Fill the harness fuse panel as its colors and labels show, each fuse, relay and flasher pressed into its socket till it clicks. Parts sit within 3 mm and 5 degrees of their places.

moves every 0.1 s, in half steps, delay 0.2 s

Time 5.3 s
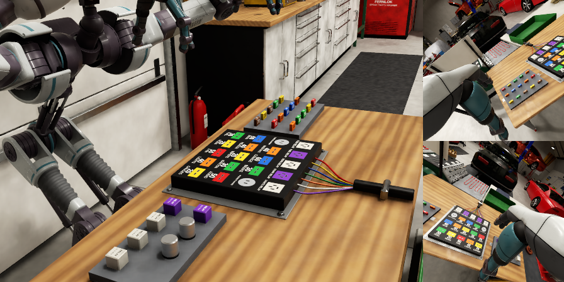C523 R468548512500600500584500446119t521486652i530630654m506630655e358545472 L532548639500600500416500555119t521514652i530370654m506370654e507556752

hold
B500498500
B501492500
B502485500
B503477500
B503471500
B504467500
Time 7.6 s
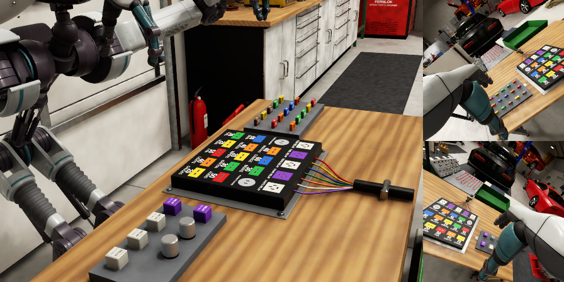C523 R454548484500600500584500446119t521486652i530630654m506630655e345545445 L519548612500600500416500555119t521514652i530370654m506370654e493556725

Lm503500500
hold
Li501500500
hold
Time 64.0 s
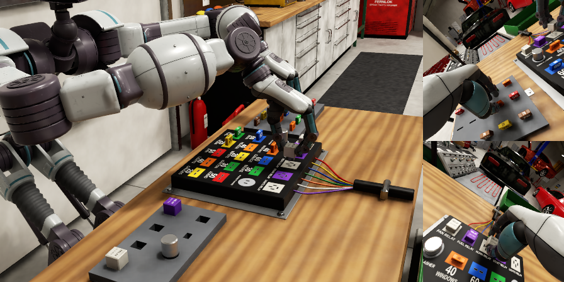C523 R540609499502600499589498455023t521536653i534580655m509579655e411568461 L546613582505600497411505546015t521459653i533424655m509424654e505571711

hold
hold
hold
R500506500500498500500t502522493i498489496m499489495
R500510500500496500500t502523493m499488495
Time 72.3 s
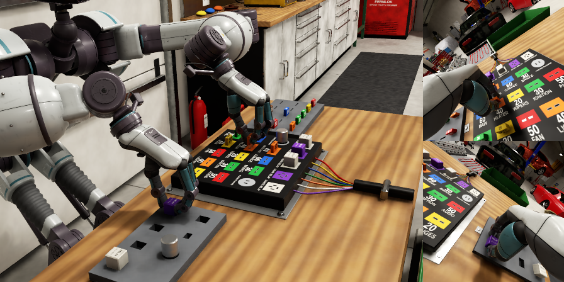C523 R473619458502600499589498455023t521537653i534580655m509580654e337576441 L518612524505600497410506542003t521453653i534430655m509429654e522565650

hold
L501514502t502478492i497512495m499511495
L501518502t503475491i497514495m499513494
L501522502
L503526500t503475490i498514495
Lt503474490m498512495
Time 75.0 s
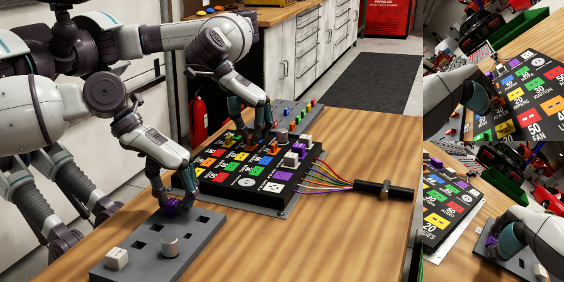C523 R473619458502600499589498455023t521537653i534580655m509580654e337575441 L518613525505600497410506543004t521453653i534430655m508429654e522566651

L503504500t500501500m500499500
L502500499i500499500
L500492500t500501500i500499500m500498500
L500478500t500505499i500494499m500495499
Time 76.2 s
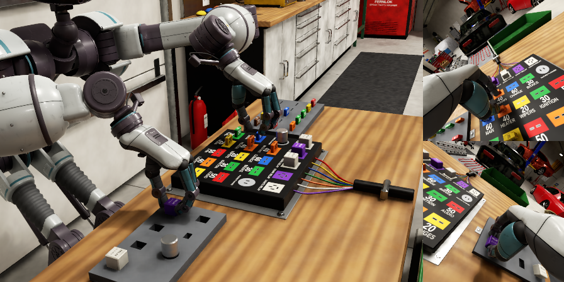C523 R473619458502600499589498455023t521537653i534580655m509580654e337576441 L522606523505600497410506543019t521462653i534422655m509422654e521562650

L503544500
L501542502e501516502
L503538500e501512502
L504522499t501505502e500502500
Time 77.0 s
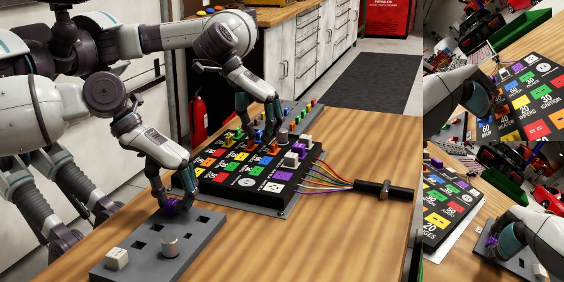C523 R473619458502600499589498455023t521537653i534580655m509580654e337575441 L523610523504600497410505543017t521459653i534422655m509422654e522564650

Lt500506502
hold
R500494500 L500504500t500501500i500503500m500502500
R501478502 L500498500t500496499
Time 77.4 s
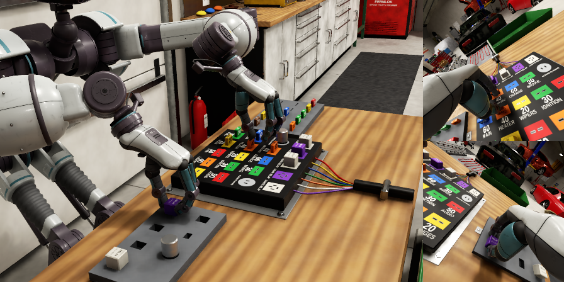C523 R473619458502600499589498455023t521537653i534580655m509580654e337575441 L523610523505600497410506543018t522461653i534422655m509422654e522564650

R510452503 L501488504t501490497i499505498m500504498
R522430509 L504478512t501484496i499507498m499506498
R543426521 L513476535t500502501i500499501m500500501
R569440533 L526486565i500497501e496492568
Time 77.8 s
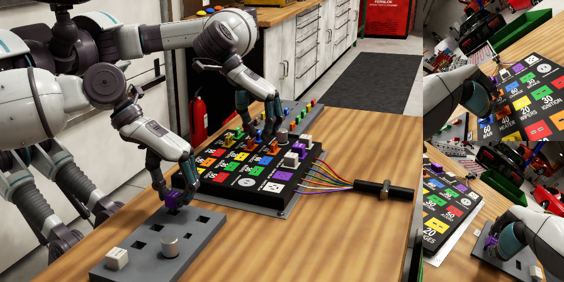C523 R474613458502600499589498455023t521537653i534580655m509580654e338574441 L524608523505600497410506543009t522455652i533426654m509425653e522564650

R591464542e604476505 L537494590
R599484546e606484509 L543498602500502500500i500499500
R602494547e608486515 L543498605
R599502546500500500500e606494519 L540502605501502502500
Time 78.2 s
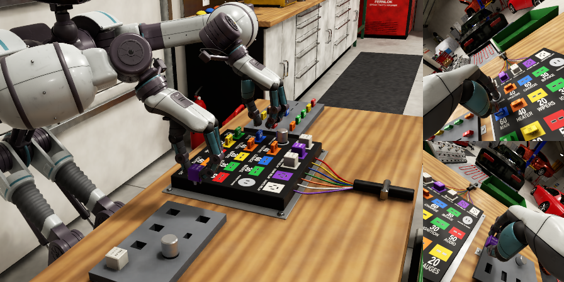C523 R489602465502600499589498455023t521537653i534580655m509580654e353570441 L529605537506600497410506543014t522459653i533425654m509424655e521563662

R601498545e605490524 L541498602
R599502546 L540502605501502502500
R602502547 L543500605
R601504545 L543500605
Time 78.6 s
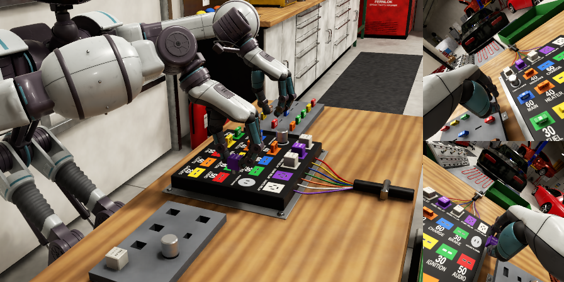C523 R509602474501600500589499455023t521537653i534580655m509580654e375567445 L538606558505600497411506544014t522459653i533424655m509424655e516565685

R591514542t503517496m499493498 L543502605e454512596
R575522534 L542504603501502502500e450508594
R552530524 L539512596
R526530511 L531524579
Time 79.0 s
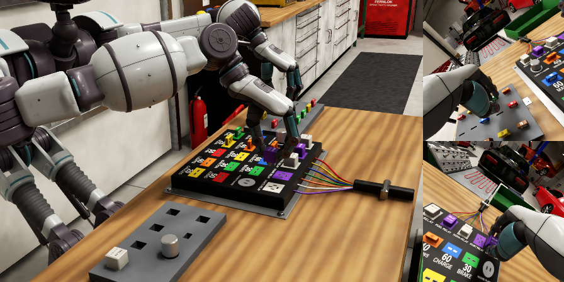C523 R528604483501600500589499455023t522537653i534580655m509580655e395567452 L547606579505600497411506545014t522459653i533424655m509424655e508568705

R508522501 L523530555500500500500
R500514500 L511530529
R499508498 L503522510
L500516500
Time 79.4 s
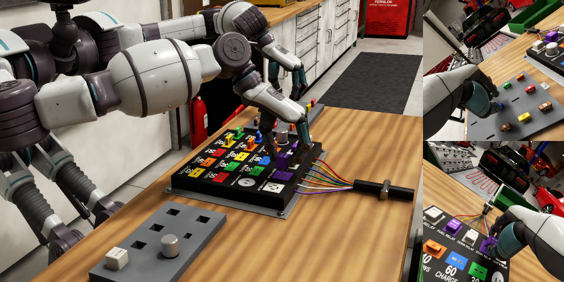C523 R534609486501600499589498455023t522537653i534580655m509580655e402569455 L553610594505600497411505546014t522459653i533424655m509424655e499571719

L500508500
hold
L500500500
hold
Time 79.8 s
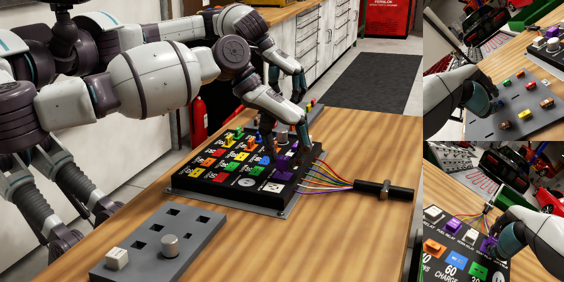C523 R534610485502600499589498455023t522537653i534580655m509580655e402570455 L553613594505600498411505546014t522459653i533424655m509424655e499572721

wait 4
R498498501
hold
Rt501516495
hold
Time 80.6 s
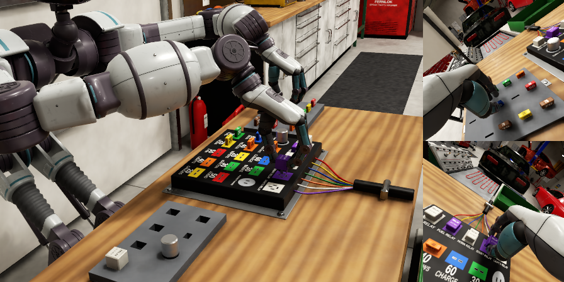C523 R533609486502600499589498455023t522537653i534580655m509580655e401570455 L553613594505600498411505546014t522459653i533424655m509424655e499572721

hold
R500504500t502521493i499489496m499490496
R500508500500498500500t502523493
R500512500m499489496
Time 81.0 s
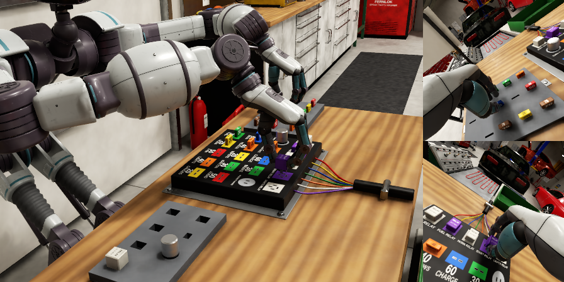C523 R533609486502600499589498455023t522537653i534580655m509580655e401570455 L553613594505600498411505546014t522459653i533424655m509424655e499572721

R500514500i498489497
R500516500
R500514500
R500510500
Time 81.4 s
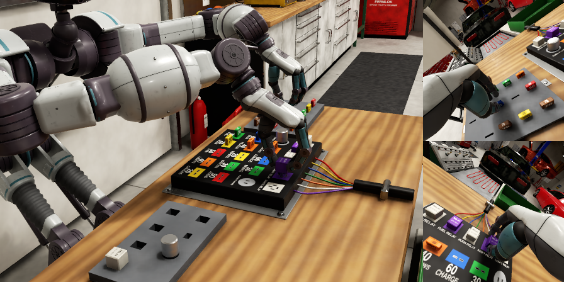C523 R533612486502600499590498456022t521537653i534580654m508580655e401571455 L553613594505600498411505546014t522459653i533424655m509424655e499572721

hold
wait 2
Rt501512497i499494498m500495498
R500510500t501500500i500499500m500499500
Rt500499500i500501500m500501500
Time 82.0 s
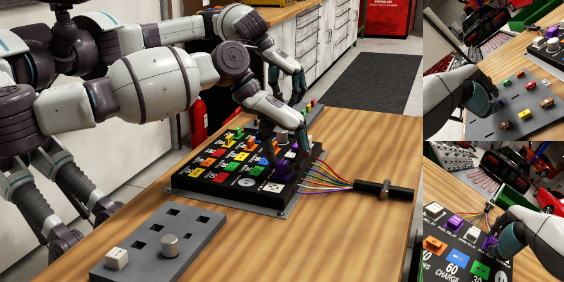C523 R533613486502600499590498456022t521537653i534580654m508580655e401571455 L553613594505600498411505546014t522459653i533424655m509424655e499572721

R499506498
R500500497t500500499i500501500m500501500
R500492500i500501500m500501500
R500480500t500495500i500505500m500505500
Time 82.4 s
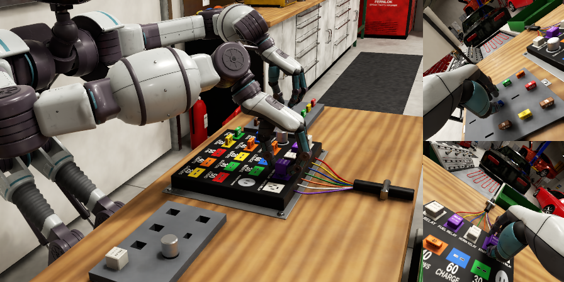C523 R533613486502600499590498456026t521535653i534582654m508581655e401572455 L553613594505600498411505546014t522459653i533424655m509424655e499572721

R500468500t500494500i500506500m500506499
R506464498i500504500m500504500
R514470495t500498500i500501500m501501500
R526482488i500499500
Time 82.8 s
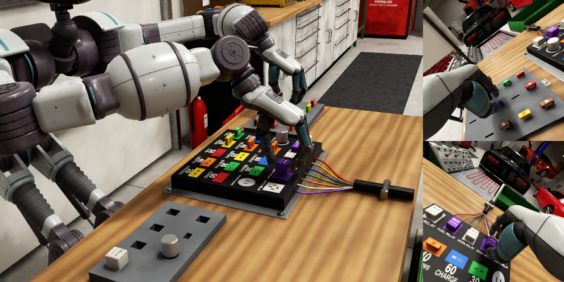C523 R533609485502600499590498456036t521530653i534587655m508586654e401570455 L553613594505600498411505546014t522459653i533424655m509424655e499572721

R535496484 L500504500
R529510486 L502514499
R517520490 L502524499
R506534495 L500528500
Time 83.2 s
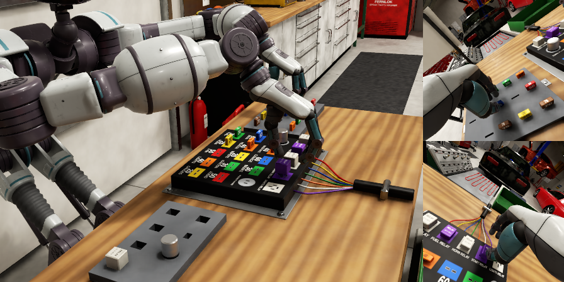C523 R539606483501600500590499456036t521529653i534586655m509587655e405568457 L553613594505600498411505546014t522459653i533424655m509424655e499572721

R502546499 L497524500t500497500i500501500m500502500
R500552500 L500516500t500494500i500505500m500506500
R502550496t499500501
R504526495 L506508495t500494500i500505500m500506500
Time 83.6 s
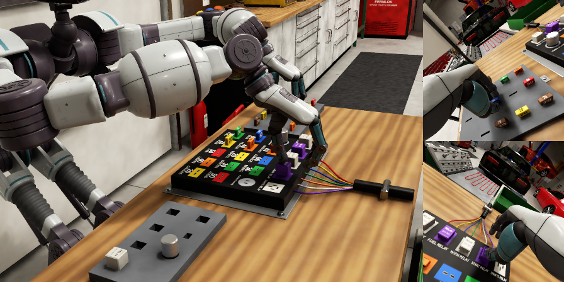C523 R540609483502600500590498456036t522530652i534586655m509586655e406570458 L552618594505600497411505546013t522458654i533425655m509425655e498574721

R504508495t501499502 Lt500498499i500501499m500501499
R504504495 Lt500492497i499503499m500503498
Rt501499501 Lt501486495i499505498m499506497
Lt502483494i499507498m499508497
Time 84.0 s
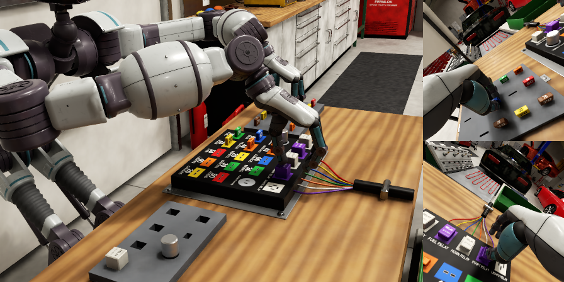C523 R540610483500600500590500456036t521529654i534586655m509586655e407570458 L553619594505600498411505546006t522455654i534428655m509429655e498574721

Li499508497m499508496
hold
R500504500t500503499m500499500 L502492499
R500498500i500498500m500498500 L502474499
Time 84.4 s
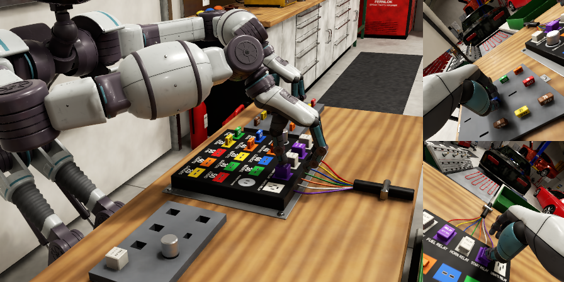C523 R540609482501600500590499456037t522529654i534586655m509586655e406570458 L553619594505600498411505546004t522453653i534429654m509430654e498574721

R496488495 L498448491e505480494
R487476490 L493424478e515472479
R464474475 L486420451e529470459
R437484455e435490466 L474440422e544474432
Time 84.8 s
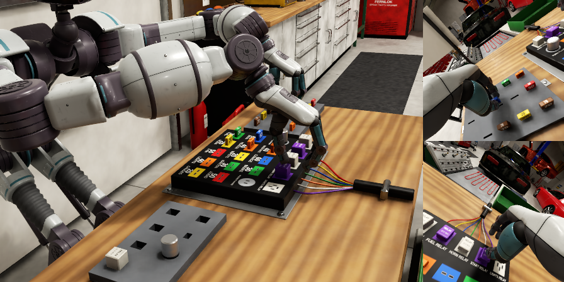C523 R540608482501600499590499456033t522532653i534585655m509585655e406570458 L553612593505600497411505546004t522453653i534429654m509430654e499573720

R416496433 L469466398e552478412
R405498426 L467484388e552480402
R404500427 L467496388e548484400
R403500430 L468500389e543484396
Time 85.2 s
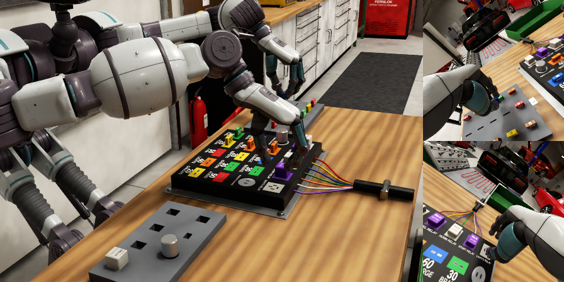C523 R527605472502600499590498456032t522532653i534584654m509585655e394568452 L548601577505600497411505546004t522453653i534429654m509430654e507567708

R405500429 L468500389e538486397
R402500428 L468502389e533488391
R401504427 L465502389e528488390
R404498427 L468498389e522488389
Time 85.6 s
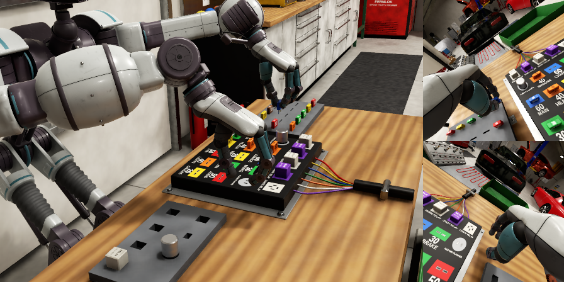C523 R507605458502600499590497456032t522532653i534584654m509585655e373569444 L541601554504600497411505546004t522453653i534429654m509430654e515563687

R404498427 L468498389e517490385
R402502428 L466504391e512492389
R404500427 L467502388499500498500e506490384
R404502427 L468504389e501494387
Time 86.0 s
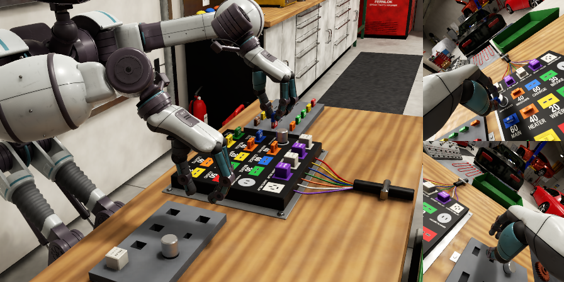C523 R487605443502600499590498456032t522532653i534584654m509585655e352571441 L534601532504600498411505546004t522453653i534429654m509430654e520561664

R404500427501502502500 L471510397e496496394
R402502428 L475524412
R410508435 L481530437
R419524441 L489536468
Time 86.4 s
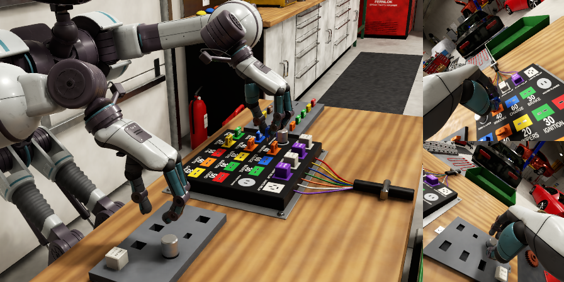C523 R468605428502600499590498456032t522532653i534584654m509585655e332572441 L527602510504600498411505546004t522453653i534429654m509430654e521560641

R441530457 L497524490
R467534475 L503518500
R488526491 L501508502
R498520497
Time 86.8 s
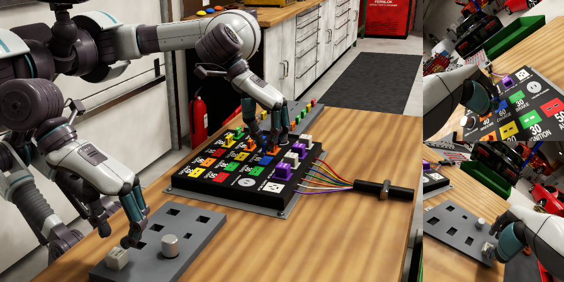C523 R453610417502600500590498456032t522532653i534584654m509585655e317574444 L525608504505600498411505546004t522453653i534429654m509430654e520563632

hold
hold
R501500502
hold
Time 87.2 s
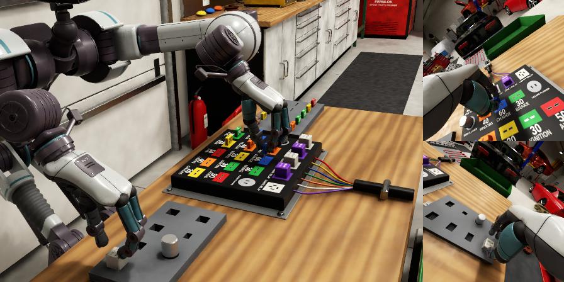C523 R452613416502600500590498455032t522532653i534584654m509585655e315575444 L525609504505600497411505546004t522453653i534429654m509430654e520564633

hold
hold
R500512500 L500508500500498500500
R501526502499500498500 L501514502
R501532502 L501518502
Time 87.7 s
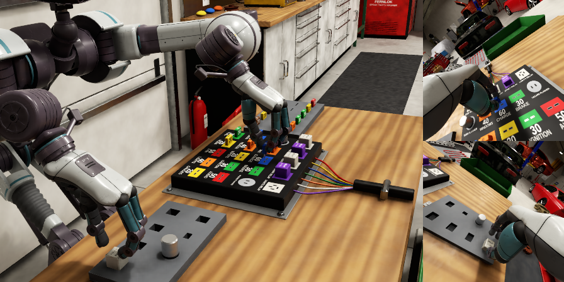C523 R452613417502600499589498455032t522532653i534584654m509585655e315575444 L525609504505600497411505546004t522453653i534429654m509430654e520564633

R500526500i500499500m500498500 L502514499
R500514500t500504500i500495500m500495500 L500512500e500498500
Rm500495500 L500512500
R500502500i500495500m500495500
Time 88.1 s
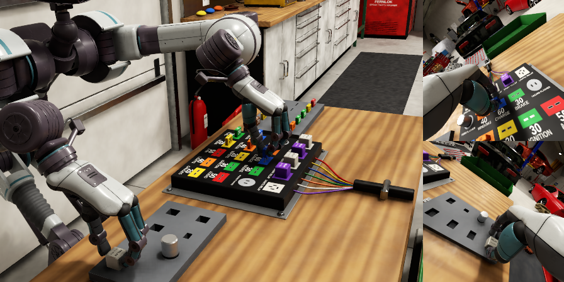C523 R452618417502600499589498455032t522532653i534584654m509584655e314576444 L526612504505600497411505545004t522453653i534429654m509430654e520565633

Rt500499500i499500500m500499500 L500508500
Rt500506498i499498499m500497498
Rt501512497i499495499m499495498
Rt501517496i499492498m499493497
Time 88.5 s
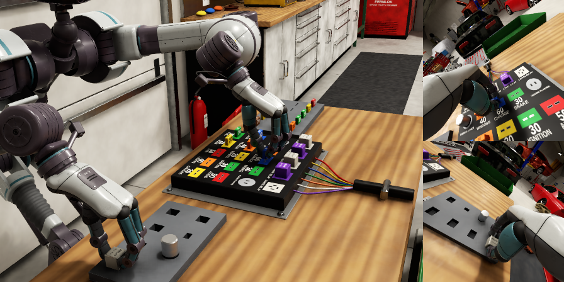C523 R452619417502600499589497455026t522534653i534580655m509580655e314577444 L526613504505600497411506545003t521453653i534429654m509429654e520565633

Rt501515496
Rt501515496m500492497
Ri499492497 L500510500t503475490i497513495m499512495
L500516500t505463482i496519492m498518491
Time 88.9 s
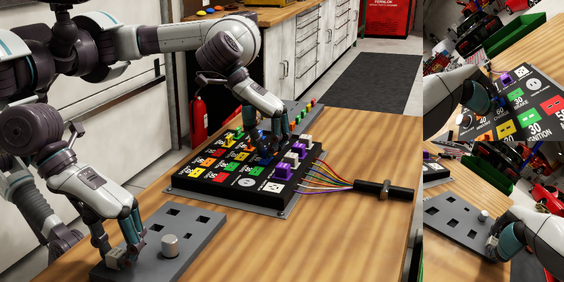C523 R452619417502600499589498455023t522536653i533580655m509579654e314577444 L526613504505600497411506545003t521453653i534429654m509429654e520565633

Ri499492498 L500524500t506462482
L501534502t506463482
L501536502m500519491
L501538502t506463482
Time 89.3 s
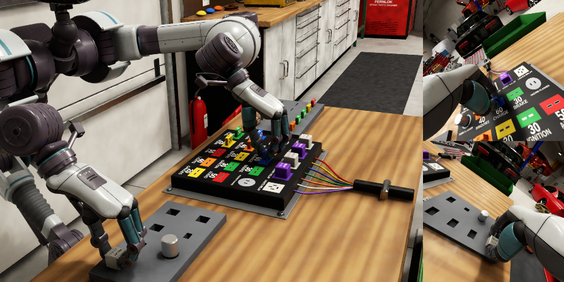C523 R452619417502600499589497455023t522536653i533579654m509579654e314577444 L525614504505600497411506545002t521452652i532429654m507429654e521565633

L503526500
L503508500
L503502500
L502502499
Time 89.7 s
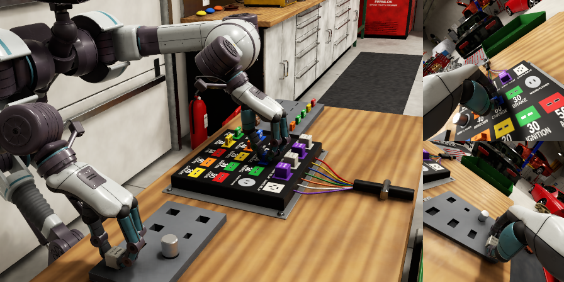C523 R452619417502600499589497455023t522536653i533579654m509579654e314577444 L525615504505600496411506545002t521452652i532429654m511429654e521567633

L502502499
hold
hold
R502484499 L502500499t502480493i499510497m498510496
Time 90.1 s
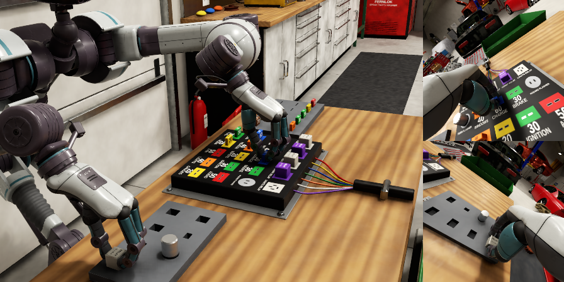C523 R452619417502600499589497455023t522536653i533579654m509579654e314577444 L525615504505600497411506545002t521452652i532429654m511429655e521567633

R504464502 L502498499t500499500i500500501m500501500
R517438513e521480495 L502496499t500501500i500499500m500499500
R533428525 L501492502e499488498
R557438543 L502478503t500499499i500499499m500499499
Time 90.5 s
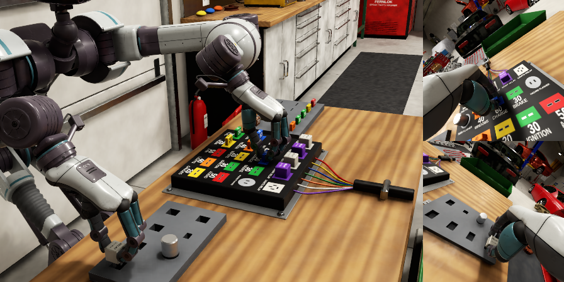C523 R453614417502600499589497455023t522536653i533579654m509579654e315576444 L526615504505600497411505545005t521454653i533429655m511429655e521567633

R576460556 L507460512500500500500t500500499i500499499m500499499
R588484565 L519458543t500502499i500496499m500496499
R590494565 L536464573t500505500i500496500m500496500e506484578
R591500569 L548478599i500498501m499497501e505492601
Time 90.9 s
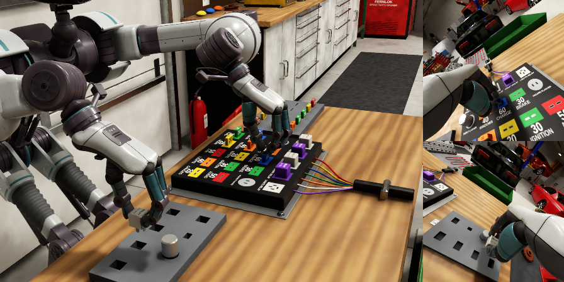C523 R465603426502600499589498455023t522536653i533579654m509579654e325572442 L526610506505600498411505545007t521454652i533427654m511427654e521564633

R591498569 L550490608t500503501i501500501m498499501e502504610
R590500568 L549498610e497508614
R589500566 L551500609e492508613
R590502568 L550500608e487508610
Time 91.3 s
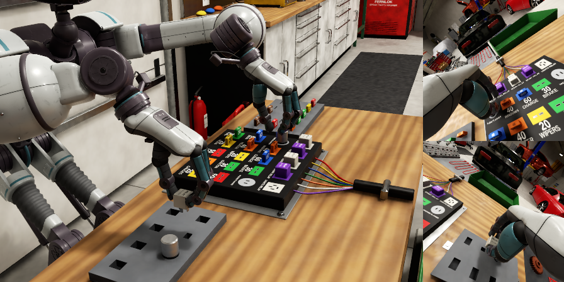C523 R483603440502600499589498455023t522536653i533579654m509579654e343571441 L536605525505600497411506545015t521459653i533424655m510424655e521563652

R590502568 L551500609e483514607
R592500567 L551500609e477510607
R590500568 L551502609e473514605
R590498568 L551498606500502500500e468508601
